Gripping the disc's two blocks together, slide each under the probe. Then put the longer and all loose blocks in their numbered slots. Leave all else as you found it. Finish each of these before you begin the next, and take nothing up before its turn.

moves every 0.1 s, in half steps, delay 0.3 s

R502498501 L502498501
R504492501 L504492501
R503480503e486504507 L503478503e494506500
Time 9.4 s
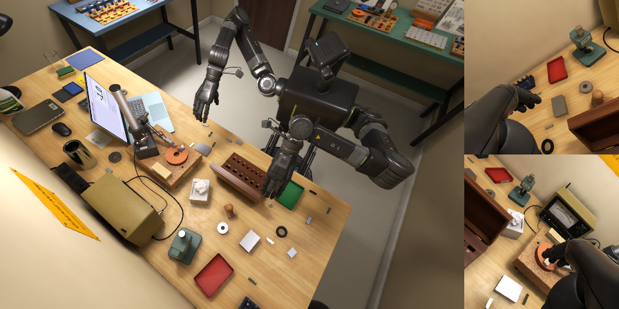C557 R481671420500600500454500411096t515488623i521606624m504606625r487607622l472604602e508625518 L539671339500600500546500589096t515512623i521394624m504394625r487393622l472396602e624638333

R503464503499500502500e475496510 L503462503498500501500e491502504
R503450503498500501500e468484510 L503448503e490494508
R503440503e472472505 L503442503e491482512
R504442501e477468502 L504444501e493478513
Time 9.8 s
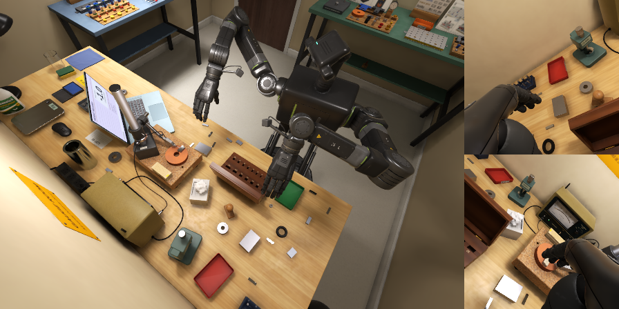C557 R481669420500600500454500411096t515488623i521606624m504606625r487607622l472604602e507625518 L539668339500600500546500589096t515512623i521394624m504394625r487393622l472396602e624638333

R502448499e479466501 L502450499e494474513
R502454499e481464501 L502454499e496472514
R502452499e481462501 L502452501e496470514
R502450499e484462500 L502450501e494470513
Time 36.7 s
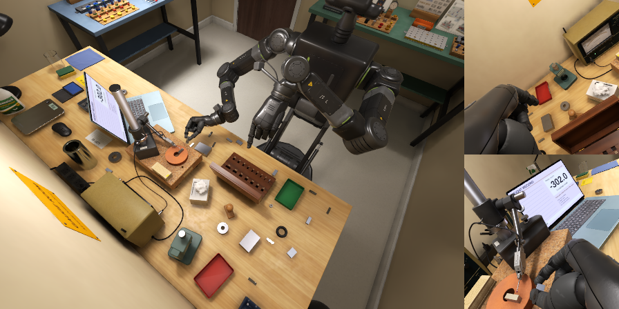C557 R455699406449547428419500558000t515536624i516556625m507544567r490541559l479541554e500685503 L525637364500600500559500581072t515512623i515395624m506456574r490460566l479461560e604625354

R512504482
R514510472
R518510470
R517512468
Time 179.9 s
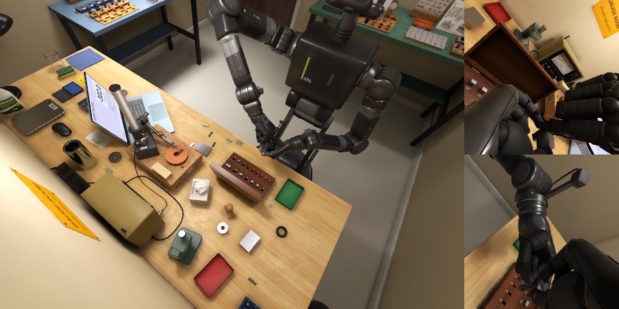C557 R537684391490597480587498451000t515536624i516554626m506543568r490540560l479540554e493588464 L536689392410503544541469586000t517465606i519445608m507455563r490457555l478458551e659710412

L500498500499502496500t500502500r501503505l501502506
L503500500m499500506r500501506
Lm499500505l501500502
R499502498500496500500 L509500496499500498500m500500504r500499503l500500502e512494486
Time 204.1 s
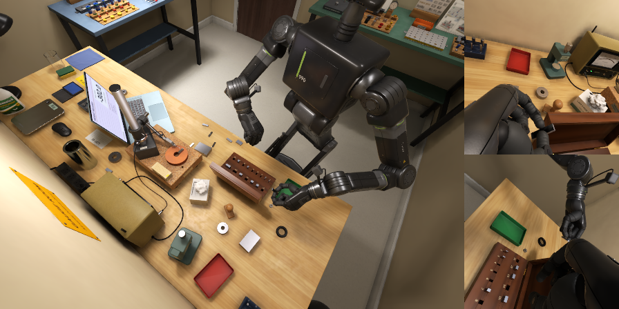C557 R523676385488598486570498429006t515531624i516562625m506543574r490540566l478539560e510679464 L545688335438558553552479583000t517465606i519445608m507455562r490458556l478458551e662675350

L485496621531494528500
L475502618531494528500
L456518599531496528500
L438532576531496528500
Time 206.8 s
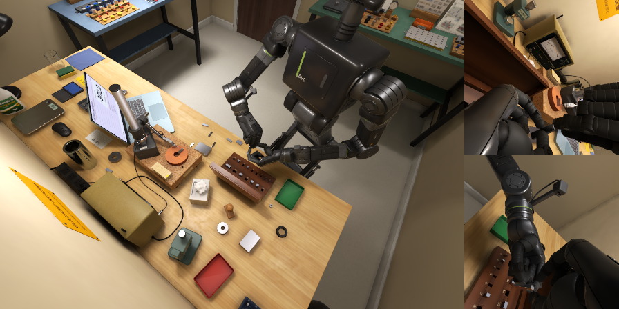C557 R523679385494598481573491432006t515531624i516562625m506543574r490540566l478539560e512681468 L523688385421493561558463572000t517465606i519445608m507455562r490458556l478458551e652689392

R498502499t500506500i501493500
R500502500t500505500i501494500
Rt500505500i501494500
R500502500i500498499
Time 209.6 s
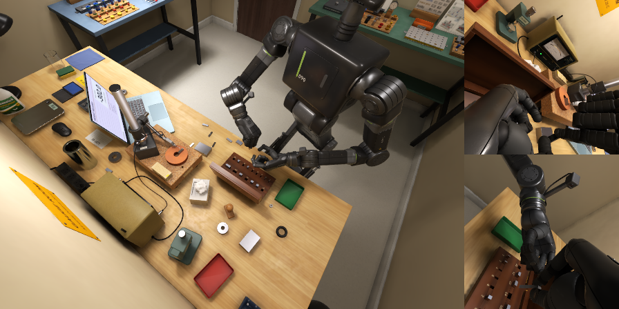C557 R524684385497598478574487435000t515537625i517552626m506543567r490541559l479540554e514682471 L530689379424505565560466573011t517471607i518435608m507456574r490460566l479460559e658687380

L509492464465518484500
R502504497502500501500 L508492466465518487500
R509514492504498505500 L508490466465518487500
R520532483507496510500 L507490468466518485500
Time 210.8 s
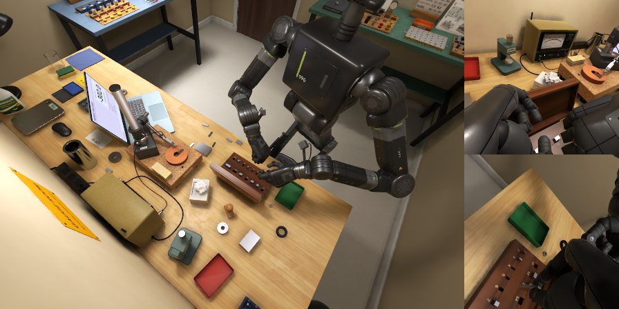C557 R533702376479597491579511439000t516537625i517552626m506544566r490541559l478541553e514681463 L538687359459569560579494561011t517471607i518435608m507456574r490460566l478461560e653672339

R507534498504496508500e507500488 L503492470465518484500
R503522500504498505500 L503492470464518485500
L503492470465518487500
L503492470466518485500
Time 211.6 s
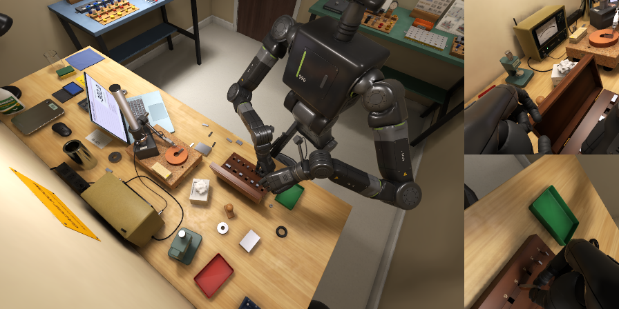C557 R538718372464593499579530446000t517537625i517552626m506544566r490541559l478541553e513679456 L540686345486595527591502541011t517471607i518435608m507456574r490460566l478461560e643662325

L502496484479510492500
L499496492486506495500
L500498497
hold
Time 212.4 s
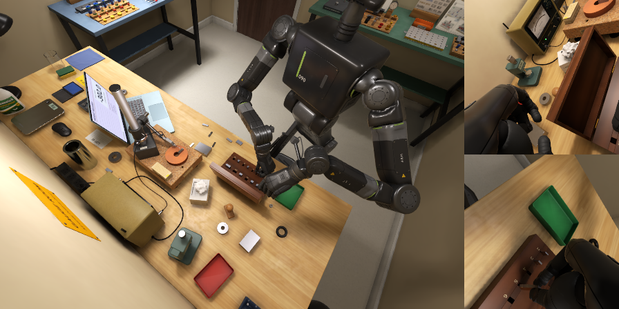C557 R538718372464593499579529446000t516537625i517552626m506544566r490541559l478541553e513679456 L541685336500600500596500527011t517471607i518435608m507456574r490460566l478461560e637658320

R500498503 L499496504
L500496507
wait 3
R502500501500498503500
R502502501502498507500
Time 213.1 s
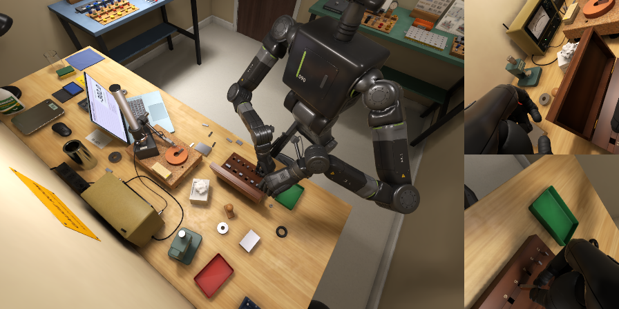C557 R538718372464593499579529446000t516537625i517552626m506544566r490541559l478541553e513679456 L541685337500600500596500527011t517471607i518435608m507456574r490460566l478461560e637658320

R501504498503496510500
R501504498504496508500
hold
R500500500
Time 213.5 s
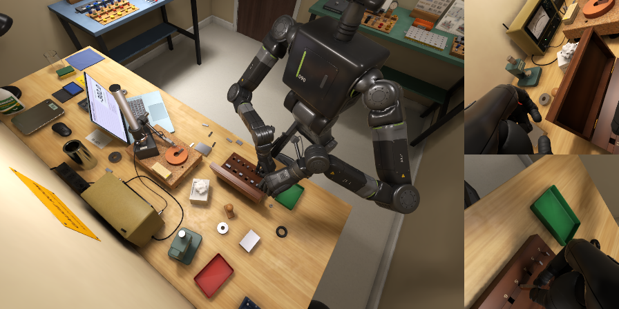C557 R538718372462592499578532447000t516537625i516552626m506544566r490541559l478541553e514679455 L541685337500600500596500527011t517471607i518435608m507456574r490460566l478461560e637658320

L499498502
R500502500
R501502498
R502504497
hold
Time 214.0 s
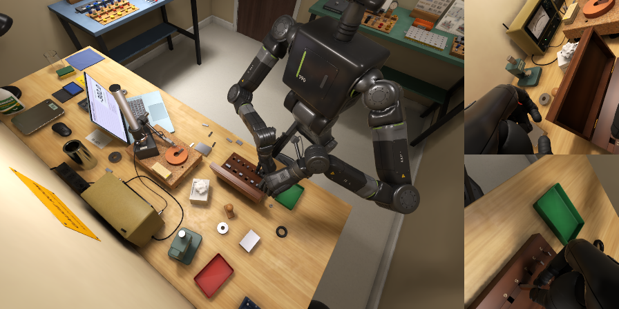C557 R538719371459591500578535448000t516537625i516552626m506544566r490541559l478541553e514679453 L541685337500600500596500527011t517471607i518435608m507456574r490460566l478461560e637658320

R501502498497500500500
R498500503491502498500
R497500508485504494500
R496498512474506491500
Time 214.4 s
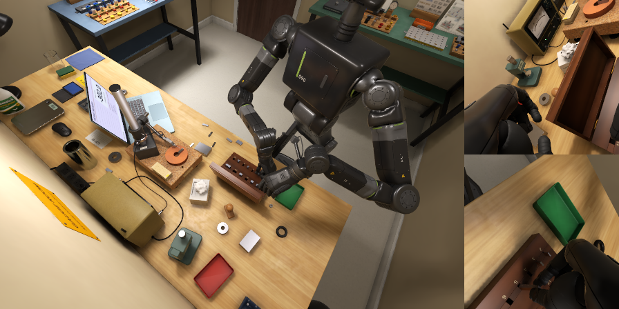C557 R538720371459591500578535448000t515537625i516552626m506544566r490541559l478541553e514679453 L541685337500600500596500527011t517471607i518435608m507456574r490460566l478461560e637658320

R496498515468506489500
R494500518466504489500
R494500518464504488500
R494502515466502489500
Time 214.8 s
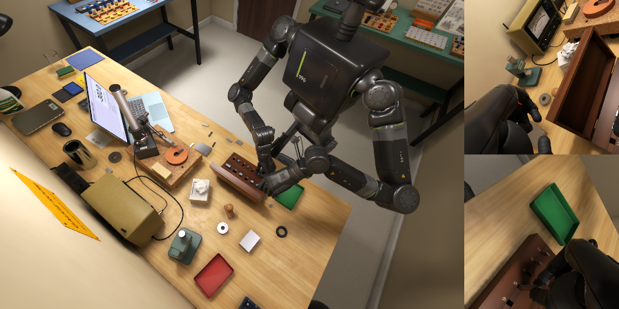C557 R538720371462592492578527444000t515537625i516552626m506544566r490541559l478541553e514680459 L541685337500600500596500527011t517471607i518435608m507456574r490460566l478461560e637658320

R495502514469502492500
R496500509481500496500
R498500506491500498500
hold
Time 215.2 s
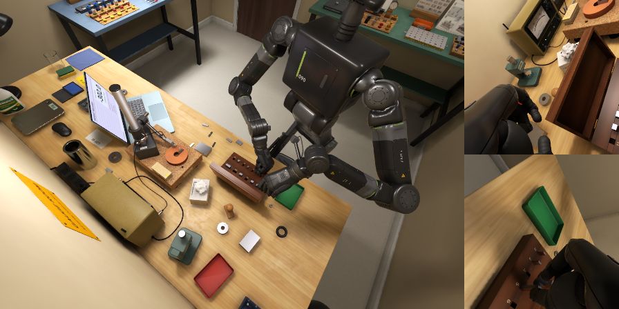C557 R538720373468591474578510438000t515537625i516552626m506544566r490541559l478541553e515683474 L541685337500600500596500527011t517471607i518435608m507456574r490460566l478461560e637658320

hold
R498498499
R499500502500500497500t502514495i501494497r500501499
R498500503499500494500t502515494i501492496m500500498r500501498l500501499
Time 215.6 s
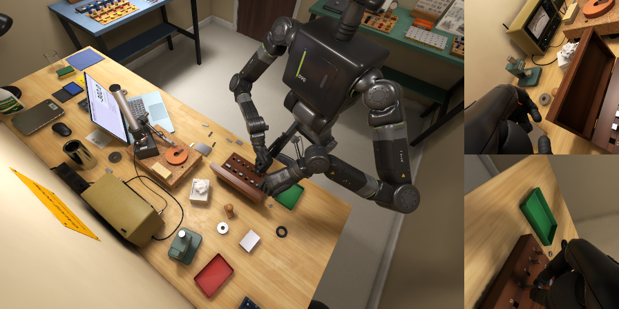C557 R537721374470588464577501437000t515537625i516552626m506544566r490541559l478541553e516684480 L542685337500600500596500527011t517471607i518435608m507456574r490460566l478461560e637658320

R498504506t502515494l500501498
R496508505498500496500t502514495m500501498r499501498
R498512503
R498512503e495498504
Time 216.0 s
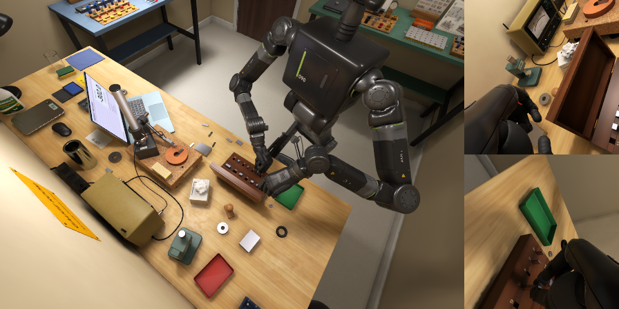C557 R537721374471589464577499437000t515538625i516552626m506544565r490542558l478541553e516684480 L542685337500600500596500527011t517471607i518435608m507456574r490460566l478461560e637658320

R500508503t501507498i501496499
Rt499500500i500501500m500499500r501500500
R499500502t500499500
Rt500499500i499502501
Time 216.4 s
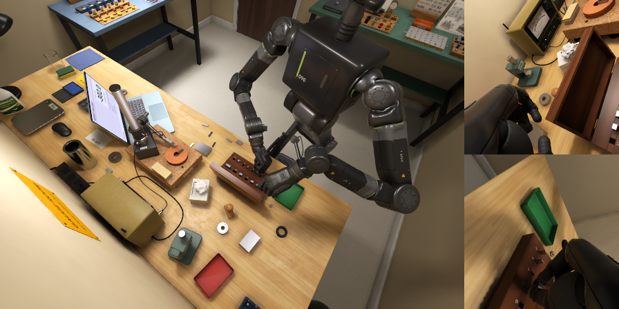C557 R537722374473589463577497437000t515538625i516552626m506545564r490543557l478542551e516684481 L542685337500600500596500527011t517471607i518435608m507456574r490460566l478461560e637658320

Rt500499500i499503501
Rt500498499i499504500
Rt500495500i499507500m500499504r500498503l500499503
Rt500498500r500497504
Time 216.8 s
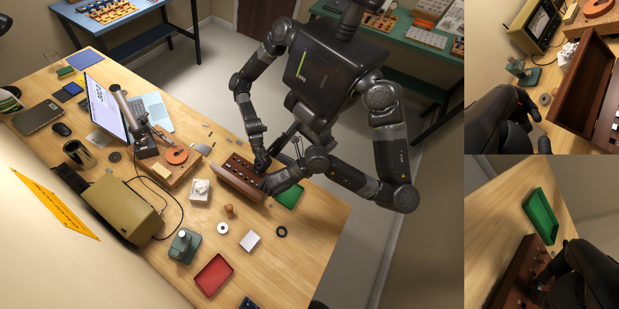C557 R537723375473589463577497437000t515535625i516553626m506544564r490543557l478542551e515684481 L542685337500600500596500527011t517471607i518435608m507456574r490460566l478461560e637658320

Rt500501500i500504500m500500507r499498506l501497504
Rm500500505l501498503
Ri500500499m500500505r500500504l500500502
Rm500500502l500500502
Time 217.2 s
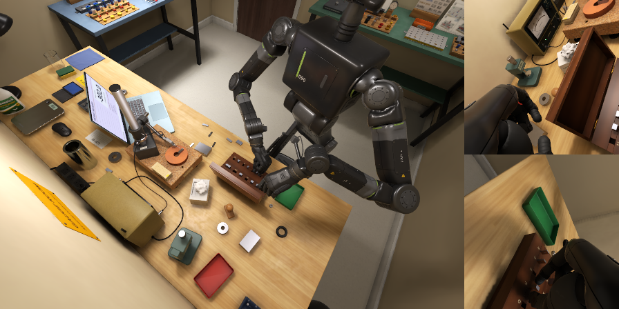C557 R537723375473589463577498437004t515532625i516558626m506544566r491541558l478541553e515684481 L541685337500600500596500527011t517471607i518435608m507456574r490460566l478461560e637658320

Rm500500502r500500502
Rl500500502
Rr500500501l501500502
hold
R499496502
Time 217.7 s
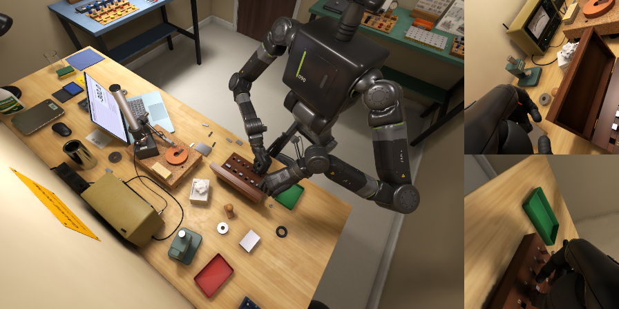C557 R537723375473589463577498437003t515534625i516560625m506543574r490540565l478539558e515684481 L542685337500600500596500527011t517471607i518435608m507456574r490460566l478461560e637658320

hold
R499488502
R499478502
R489464504
R470454513499498502500
R442448524496494502500
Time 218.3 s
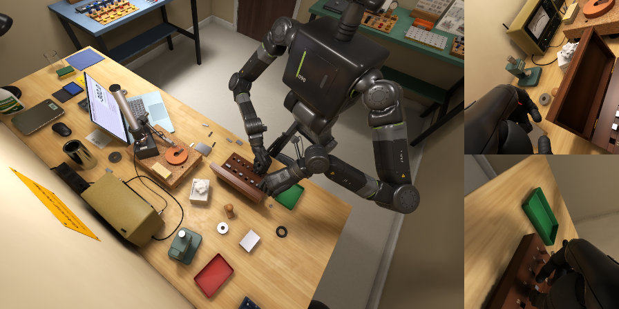C557 R537723375473589463577497437003t515534625i516560625m506543574r490540566l479539559e515683481 L542685337500600500596500527011t517471607i518435608m507456574r490460566l478461560e637658320

R417446535495490504500e436450542
R399448542495490504500e432438552
R392450545495490504500e440436555
R391456546495490504500e450436555
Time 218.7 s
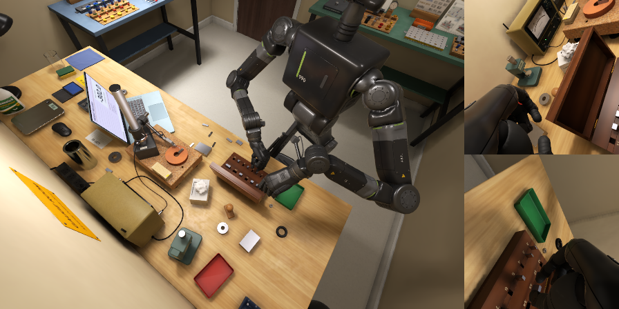C557 R532715377473588462579498438003t515534625i516560625m506543574r490540566l479539559e511680483 L542685337500600500596500527011t517471607i518435608m507456574r490460566l478461560e637658320

R389458545494490505500
R392460545495490504500
R391460546493490502500
R388460547493490502500
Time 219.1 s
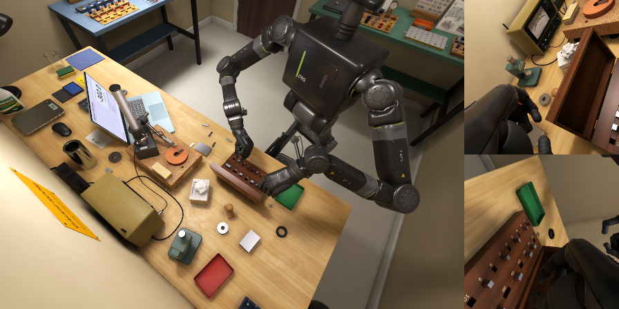C557 R512705385473586456583498444003t515534625i516560625m506543574r490540566l479539559e499668494 L541685337500600500596500527011t517471607i518435608m507456574r490460566l478461560e637658320

R389462545494490505500
R392462545494490505500
R392462545494488505500
R391462546495488504500
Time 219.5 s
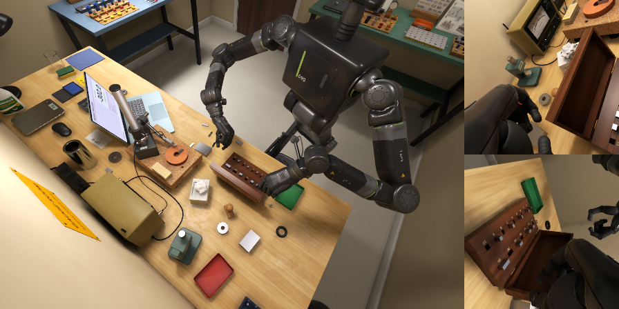C557 R493698393474584452586497449003t515534625i516560625m506543574r490540566l479539559e493658503 L541685337500600500596500527011t517471607i518435608m507456574r490460566l478461560e637658320

R389464545496490505500
R389464545495490506500
R393466543494490505500
R407468538495492504500
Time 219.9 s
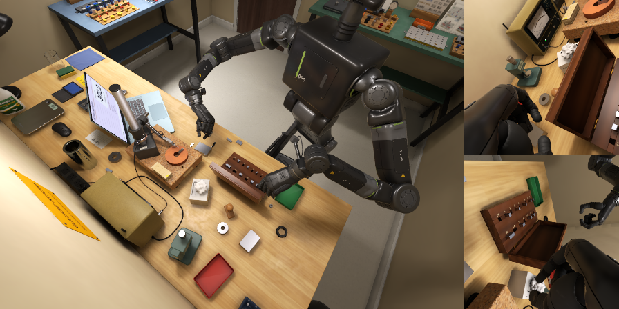C557 R469690403476580445590498457003t515534625i516560625m506543574r490540566l479539559e491652506 L541685337500600500596500527011t517471607i518435608m507456574r490460566l478461560e637658320

R431478529498494503500
R461486516
hold
hold
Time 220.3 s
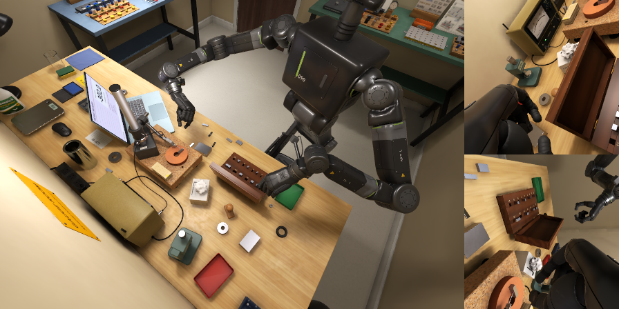C557 R448683411477577440593499463003t515534625i516560625m506543574r490540566l479539559e487648502 L541685337500600500596500527011t517471607i518435608m507456574r490460566l478461560e637658320

hold
hold
hold
R502498501
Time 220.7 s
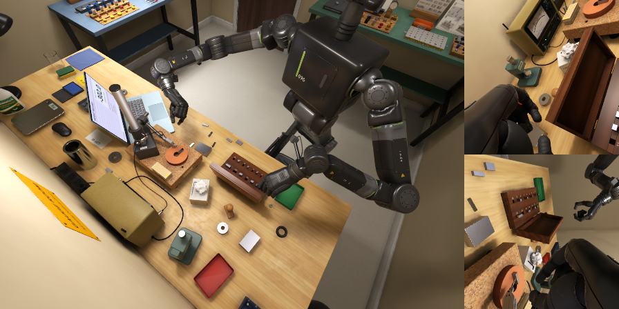C557 R443682413477577440593500464003t515534625i516560625m506543574r490540566l479539559e485646500 L541685337500600500596500527011t517471607i518435608m507456574r490460566l478461560e637658320

hold
hold
R503498500
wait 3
Lt500501501i499499502
Lt501507509i498491511
Lt501522517i497476517
Lt500531515i499468512
Lt498531506i500475504
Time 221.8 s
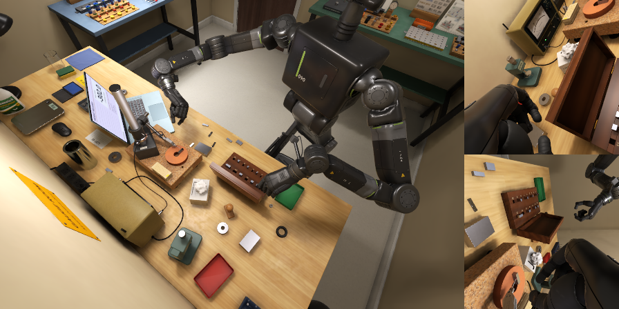C557 R443682413477577440593500464003t515534625i516560625m506543574r490540566l479539559e486646500 L541685337500600500596500527011t517471607i517434608m507456574r490460566l478461560e637658320

Li501487499
Lt498509498i500494499
hold
hold
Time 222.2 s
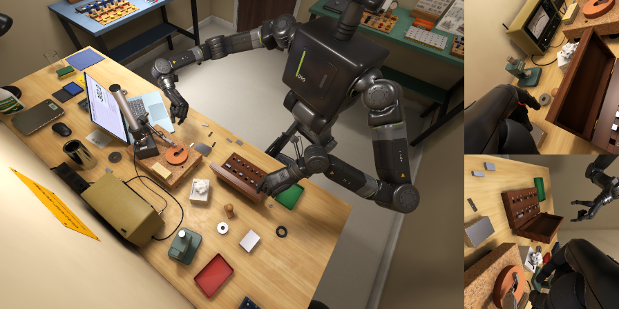C557 R443682413477577440593500464003t515534625i516560625m506543574r490540566l479539559e486646500 L541685337500600500596500527053t518498625i515404625m507456574r490460566l478461560e637658320

hold
B498497503
B491489513
B482478526
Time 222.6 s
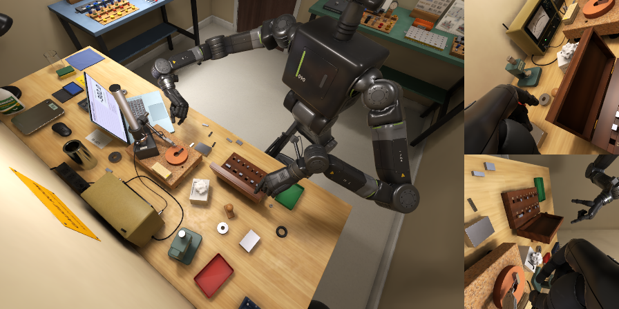C557 R443682413477577440593500464003t515534625i516560625m506543574r490540566l479539559e486646500 L541685337500600500596500527072t515512623i515395624m507456574r490460566l478461560e637658320

B473466539
R502496514497500500500 B467457549
B464453554
B463451556
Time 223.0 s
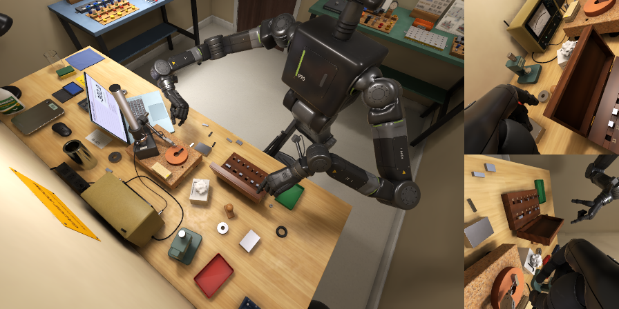C557 R444682412479577440594500466003t515534625i516560625m506543574r490540566l479539559e484646502 L544685338500600500596500529072t515512623i515394624m507456574r490460566l478461560e642658328

B466454552
B470460546
B477471535
B485482521
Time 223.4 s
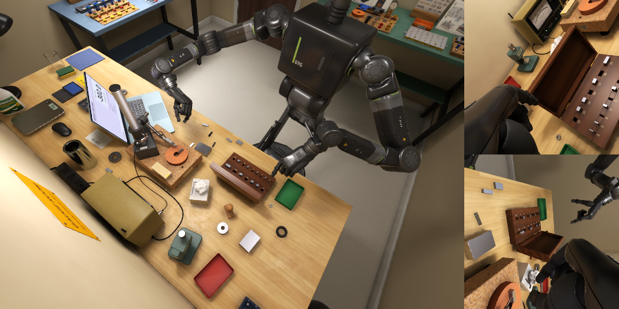C557 R449681417488576436598500482003t515534625i516560625m506543574r490540566l479539559e474647509 L560684360500600499590500544072t515512623i515394624m507456574r490460566l478461560e657658360

hold
hold
hold
hold
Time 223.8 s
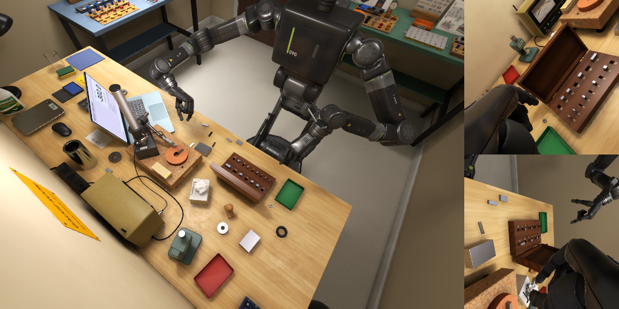C557 R452682418496576435600500493003t515534625i516560625m506543574r490540566l479539559e467647512 L568684374500600499584500554072t515512623i515394624m507456574r490460566l478461560e665658384

hold
hold
hold
hold
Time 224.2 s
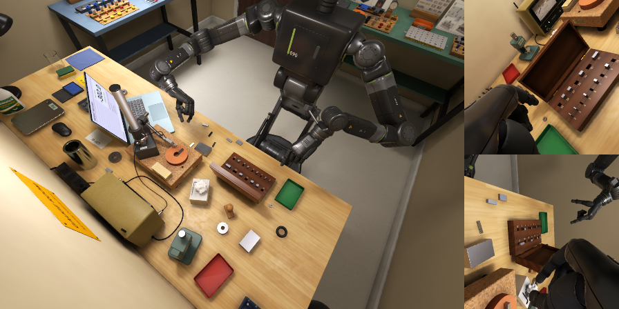C557 R453682416495577436600500493003t515534625i516560625m506543574r490540566l479539559e467647512 L568685372500600500584500554072t515512623i515394624m507456574r490460566l478461560e665658385

hold
hold
R501500502 L501500502
R501510502e498508501 L501510502e498516501
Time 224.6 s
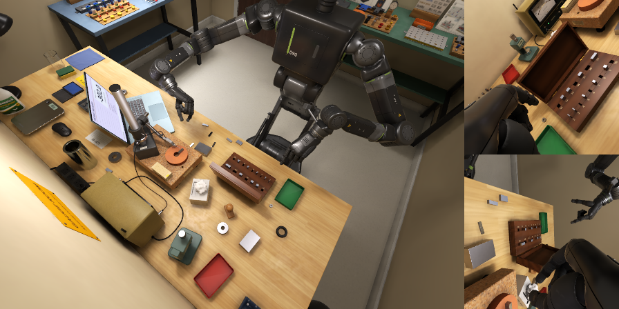C557 R452682418495576436600500493003t515534625i516560625m506543574r490540566l479539559e467647513 L568685373500600500584500554072t515512623i515394624m507456574r490460566l478461560e664658385

R501528502e495524504 L501528502e497536502
R501548502e495538504 L501548502e498554504
R501556502e495546504 L501556502e499560506
R500552500e496544501 L501554502e498558504
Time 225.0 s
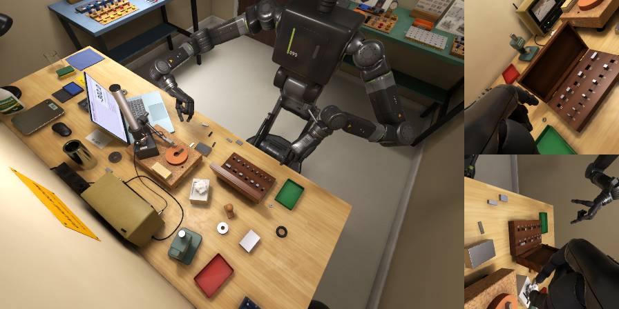C557 R452682417496576436600500493003t515534625i516560625m506543574r490540566l479539559e467647513 L568685373500600500584500554072t515512623i515394624m507456574r490460566l478461560e664659385

R502548499e494544502 L503550500e498554501
R503542500e492542503 L502542499e496552498
R501530502e492540506 L502532499e495550494
Re494522505 Le494532495
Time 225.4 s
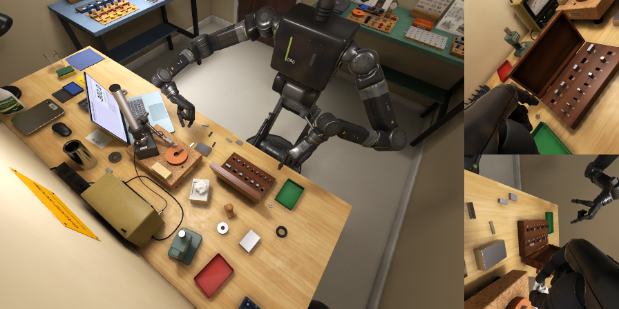C557 R452693418496577436600500493003t515534625i516560625m506543574r490540566l479539559e466655513 L568696373500600500584500554072t515512623i515394624m507456574r490460566l478461560e664670386

hold
hold
hold
hold
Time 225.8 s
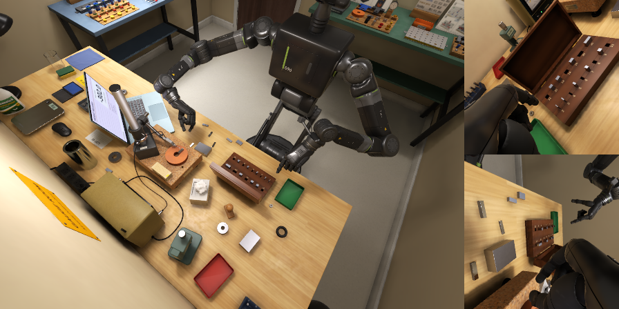C557 R452700418496577436600500493003t515534625i516560625m506543574r490540566l479539559e465662514 L568703373500600500584500554072t515512623i515394624m507456574r490460566l478461560e664679385

hold
hold
L501498502
hold
hold
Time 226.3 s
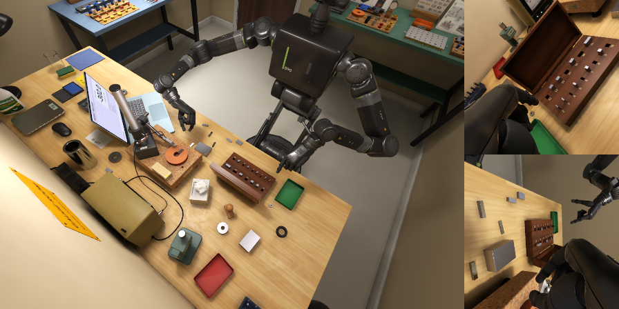C557 R452699418495576436600500493003t515534625i516560625m506543574r490540566l479539559e465662514 L568702373500600500584500554072t515512623i515394624m507456574r490460566l478461560e663679385

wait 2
R508494507500496500500t500496500i499504500 Lt500491502i500509502
R513490518500488500500 Lt500485502i500515502
R522484533500478500500 Lt500485501i500515501
R531482545500470500500 Lt500489500i500511500
R535496547500464500500 Lt499490500i500511500
R530518540500464500500 Lt500488500i500511500
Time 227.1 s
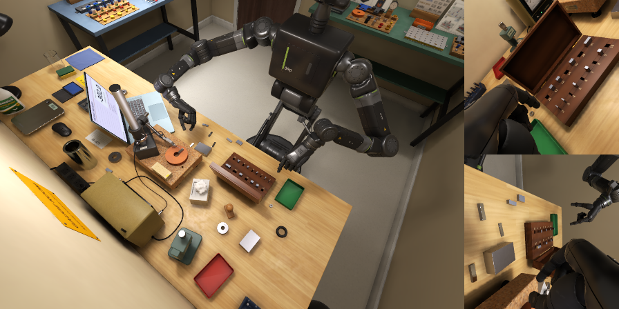C557 R453699418497576436600500494006t515532625i515562625m506544574r490540566l479539559e465662515 L568702373500600500584500554064t515507624i515400625m507456574r490460566l478461560e663679385

R514548515500474500500 Lt500489500i500511500
R496566488502490499500 Lt500491500i500512500
R482570469502512499500 Lt500491500i500512500
R477564462501528502500 Lt500491500i500506500
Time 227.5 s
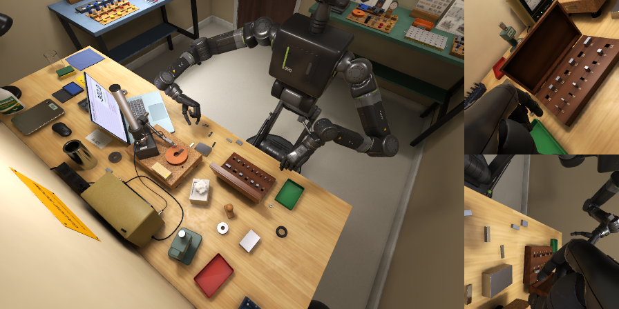C557 R459697426510576436599500515009t515530625i515564625m506544574r490540566l479539559e465661517 L568702373500600500584500554039t515491625i515418626m507456574r490460566l478461560e663679385

R476556461501536502500 Lt500499499i500504499
R477548462501536502500 Lt500494498i501508498m500500499r500500498l501500499
R482536469500530500500 Lt500496500i500501500m499500500r500500499l501500500
R487522480498520501500 Lt500496500i500502500
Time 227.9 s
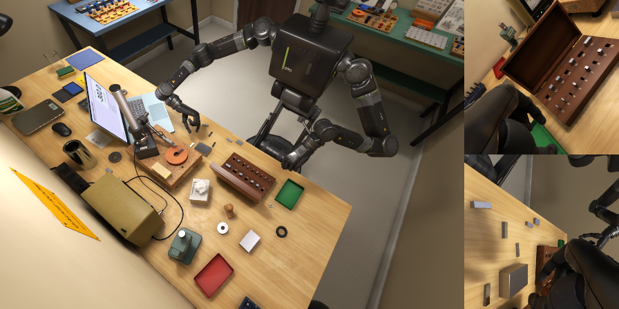C557 R457711423510577436599499514009t515530625i515564625m506544574r490540566l479539559e466666512 L568702373500600500584500554017t515477625i515433626m507456574r490460566l478461560e663679385

R493510490498510501500 Lt500494499i500505499m500500498r500500498l500499498
R498502497 Lt499500500i500499500m500500501r500500501l500500501
Lt500501501m500500501l500500501
Li499495501
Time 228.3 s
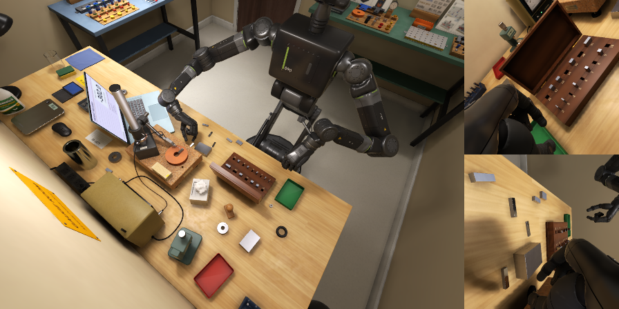C557 R453719417497577436600499495009t515530625i515564625m506544574r490540566l479539559e468669510 L568702373500600500584500554011t515472624i516436625m506456574r490460565l479461559e663679385

hold
hold
hold
L504500499
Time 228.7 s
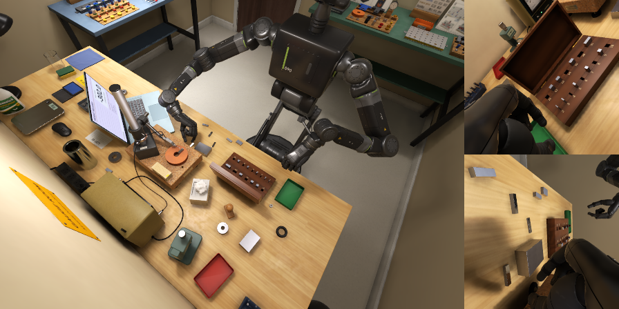C557 R452720416496577436600500493009t515530625i515564625m506544574r490540566l479539559e468670510 L568702373500600500584500554010t515471624i516436625m506456574r490460566l479461560e663679385

hold
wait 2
R501510502
R501522502
R501536502501502502500 L500498500
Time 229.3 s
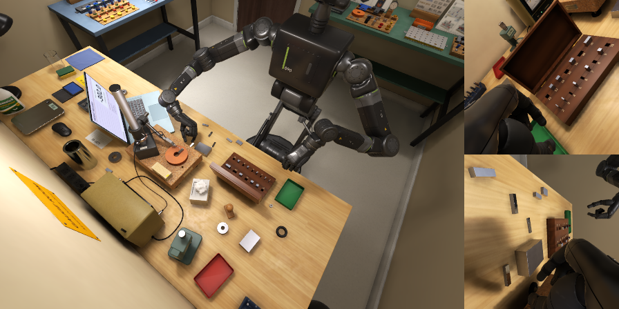C557 R452720416496577436600500493009t515530625i515564625m506544574r490540566l479539559e468670510 L568702372500600500584500554011t515472625i515435625m506456574r490460566l479461560e664679385

R500542500
R502542499
R502534499
R501522502
